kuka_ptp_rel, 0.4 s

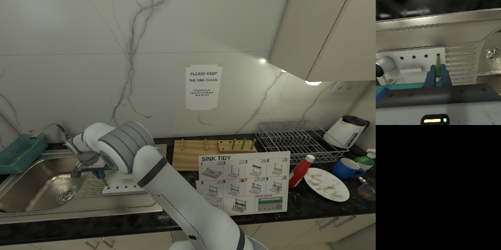R joints -54 48 73 0 58 54, 450 533 1011, 1 0 -100, 1 100 0, 11. Torso joints 589. Base. Camera 10 143 1634, 79 -6 -60, -8 -100 0

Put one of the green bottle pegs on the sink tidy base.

PTP_REL {A1 0.03, A2 1.69, A3 0.72, A4 0.00, A5 -2.43, A6 -0.02}
GRIP(0.2)
